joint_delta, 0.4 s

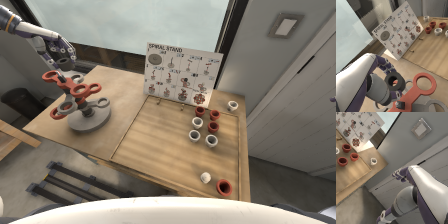R joints -49 68 96 130 96 -99 19, 304 -450 349, 0 0 -100, 100 0 0, 96, tips 15 -12 123, 21 106 124, 4 106 125, -13 107 122, -28 104 102. L joints 88 60 -63 65 113 -93 -33, 576 395 326, -20 -17 -96, -67 75 0, 40, tips 15 -17 124, 24 -72 125, 6 -72 125, -10 -42 56, -22 -42 51. Torso joints 689. Base. Head 0 52. Camera 125 0 593, 62 0 -79, 0 -100 0

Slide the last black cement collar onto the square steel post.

L517487504446488469469485t503464489i498519495m500518494r499500501l500500500 B500500500
